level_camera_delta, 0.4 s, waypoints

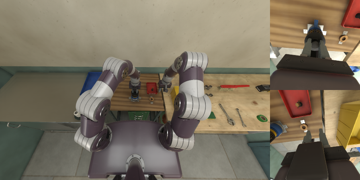R 242 690 437, -1 100 0, 100 1 1, 30. L -1 701 435, 0 100 -1, 99 0 -11, 26. Base. Head 0 57. Camera 834, 0 84 54, 100 0 0

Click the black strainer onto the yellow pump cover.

R500500500 L500520499500500500489
